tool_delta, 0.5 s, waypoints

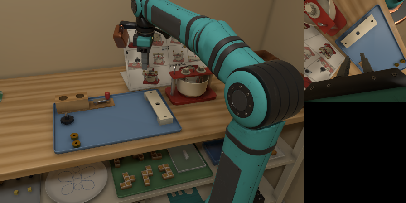R -11 468 936, 1 100 0, -13 1 -99, 32. Camera 662, 2 57 82, 100 -3 0

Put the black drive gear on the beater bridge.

R317614568500499500500
